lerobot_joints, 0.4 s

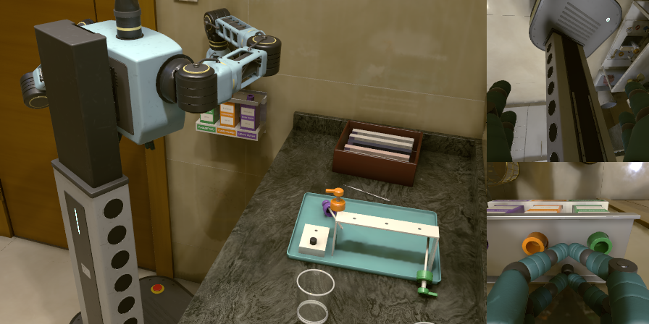R joints 90 -6 -87 72 -95 89 139, 449 121 954, 9 4 -100, -48 88 0, 0, tips 19 -5 131, 19 7 131, -19 6 131, -19 -7 131. L joints -40 40 10 137 -112 106 -31, 155 229 790, -41 -39 -83, 54 -83 13, 112, tips 19 66 131, 19 -66 131, -19 -66 131, -19 66 131. Torso joints 668. Base. Camera -650 -1152 1644, 59 63 -51, 73 -68 1
{"right_j1.pos": 90.1, "right_j2.pos": -5.8, "right_j3.pos": -87.1, "right_j4.pos": 72.2, "right_j5.pos": -95.0, "right_j6.pos": 89.2, "right_j7.pos": 139.4, "right_grip.pos": 0, "right_thumb_x.pos": 18.5, "right_thumb_y.pos": -5.4, "right_thumb_z.pos": 131.0, "right_index_x.pos": 18.6, "right_index_y.pos": 7.3, "right_index_z.pos": 131.1, "right_middle_x.pos": -18.6, "right_middle_y.pos": 6.2, "right_middle_z.pos": 131.0, "right_ring_x.pos": -18.6, "right_ring_y.pos": -6.9, "right_ring_z.pos": 130.8, "left_j1.pos": -40.4, "left_j2.pos": 39.6, "left_j3.pos": 9.5, "left_j4.pos": 137.2, "left_j5.pos": -111.7, "left_j6.pos": 105.7, "left_j7.pos": -31.4, "left_grip.pos": 100, "left_thumb_x.pos": 18.6, "left_thumb_y.pos": 66.1, "left_thumb_z.pos": 131.0, "left_index_x.pos": 18.6, "left_index_y.pos": -66.1, "left_index_z.pos": 131.0, "left_middle_x.pos": -18.6, "left_middle_y.pos": -66.1, "left_middle_z.pos": 131.0, "left_ring_x.pos": -18.6, "left_ring_y.pos": 66.1, "left_ring_z.pos": 131.0, "t1.pos": 668.4, "forward.pos": 0.0, "left.pos": 0.0, "turn_left.pos": 0.0}

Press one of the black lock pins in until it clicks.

{"right_j1.pos": 89.0, "right_j2.pos": -6.1, "right_j3.pos": -88.0, "right_j4.pos": 71.4, "right_j5.pos": -95.4, "right_j6.pos": 88.5, "right_j7.pos": 138.9, "right_grip.pos": 0, "right_thumb_x.pos": 18.5, "right_thumb_y.pos": -1.9, "right_thumb_z.pos": 129.3, "right_index_x.pos": 18.6, "right_index_y.pos": 3.2, "right_index_z.pos": 129.2, "right_middle_x.pos": -18.6, "right_middle_y.pos": 0.5, "right_middle_z.pos": 128.9, "right_ring_x.pos": -18.6, "right_ring_y.pos": -1.0, "right_ring_z.pos": 128.7, "left_j1.pos": -40.2, "left_j2.pos": 39.6, "left_j3.pos": 9.6, "left_j4.pos": 137.2, "left_j5.pos": -111.5, "left_j6.pos": 105.9, "left_j7.pos": -31.3, "left_grip.pos": 100, "left_thumb_x.pos": 18.6, "left_thumb_y.pos": 66.1, "left_thumb_z.pos": 131.0, "left_index_x.pos": 18.6, "left_index_y.pos": -66.1, "left_index_z.pos": 131.0, "left_middle_x.pos": -18.6, "left_middle_y.pos": -66.1, "left_middle_z.pos": 131.0, "left_ring_x.pos": -18.6, "left_ring_y.pos": 66.1, "left_ring_z.pos": 131.0, "t1.pos": 667.6, "forward.pos": 0.1, "left.pos": 0.1, "turn_left.pos": 0.0}
